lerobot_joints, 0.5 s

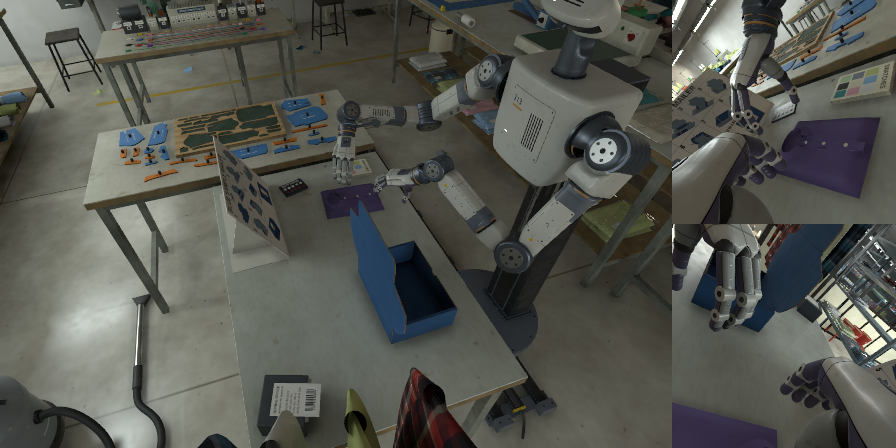R joints 16 40 1 89 84 -83 -64, 520 -328 915, 10 18 -98, 41 89 21, 78, tips 15 0 124, 21 93 126, 4 93 125, -13 94 121, -27 95 107. L joints 23 -1 -60 106 5 -70 18, 412 -183 915, 15 -16 -98, -65 73 -22, 78, tips 15 0 124, 21 -93 125, 4 -93 125, -12 -94 122, -28 -95 107. Torso joints 761. Base. Camera 877 738 1799, -19 -68 -71, -95 31 -4
{"right_j1.pos": 15.6, "right_j2.pos": 40.0, "right_j3.pos": 0.7, "right_j4.pos": 88.6, "right_j5.pos": 83.7, "right_j6.pos": -82.7, "right_j7.pos": -63.7, "right_grip.pos": 81, "right_thumb_x.pos": 14.6, "right_thumb_y.pos": 0.1, "right_thumb_z.pos": 124.2, "right_index_x.pos": 21.4, "right_index_y.pos": 92.7, "right_index_z.pos": 125.5, "right_middle_x.pos": 3.8, "right_middle_y.pos": 93.4, "right_middle_z.pos": 125.3, "right_ring_x.pos": -12.8, "right_ring_y.pos": 94.1, "right_ring_z.pos": 121.4, "right_little_x.pos": -27.4, "right_little_y.pos": 95.5, "right_little_z.pos": 106.8, "left_j1.pos": 22.9, "left_j2.pos": -1.1, "left_j3.pos": -59.9, "left_j4.pos": 106.2, "left_j5.pos": 5.4, "left_j6.pos": -70.4, "left_j7.pos": 18.3, "left_grip.pos": 81, "left_thumb_x.pos": 14.7, "left_thumb_y.pos": -0.2, "left_thumb_z.pos": 124.3, "left_index_x.pos": 21.0, "left_index_y.pos": -92.9, "left_index_z.pos": 125.1, "left_middle_x.pos": 4.2, "left_middle_y.pos": -92.9, "left_middle_z.pos": 125.0, "left_ring_x.pos": -12.5, "left_ring_y.pos": -93.8, "left_ring_z.pos": 121.9, "left_little_x.pos": -27.8, "left_little_y.pos": -95.1, "left_little_z.pos": 106.9, "t1.pos": 761.0, "forward.pos": 0.0, "left.pos": 0.0, "turn_left.pos": 0.0}

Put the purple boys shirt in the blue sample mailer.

{"right_j1.pos": 15.6, "right_j2.pos": 39.9, "right_j3.pos": 0.7, "right_j4.pos": 88.8, "right_j5.pos": 83.7, "right_j6.pos": -82.7, "right_j7.pos": -63.6, "right_grip.pos": 81, "right_thumb_x.pos": 14.7, "right_thumb_y.pos": 0.1, "right_thumb_z.pos": 124.2, "right_index_x.pos": 21.3, "right_index_y.pos": 92.8, "right_index_z.pos": 125.5, "right_middle_x.pos": 3.8, "right_middle_y.pos": 93.5, "right_middle_z.pos": 125.3, "right_ring_x.pos": -12.8, "right_ring_y.pos": 94.3, "right_ring_z.pos": 121.3, "right_little_x.pos": -27.4, "right_little_y.pos": 94.6, "right_little_z.pos": 107.1, "left_j1.pos": 22.9, "left_j2.pos": -0.9, "left_j3.pos": -59.8, "left_j4.pos": 106.3, "left_j5.pos": 5.4, "left_j6.pos": -70.4, "left_j7.pos": 18.3, "left_grip.pos": 81, "left_thumb_x.pos": 14.7, "left_thumb_y.pos": 0.1, "left_thumb_z.pos": 124.2, "left_index_x.pos": 21.0, "left_index_y.pos": -93.1, "left_index_z.pos": 125.1, "left_middle_x.pos": 4.2, "left_middle_y.pos": -93.1, "left_middle_z.pos": 125.0, "left_ring_x.pos": -12.4, "left_ring_y.pos": -93.7, "left_ring_z.pos": 121.9, "left_little_x.pos": -27.7, "left_little_y.pos": -95.4, "left_little_z.pos": 107.5, "t1.pos": 761.0, "forward.pos": -1.1, "left.pos": -137.0, "turn_left.pos": 0.0}
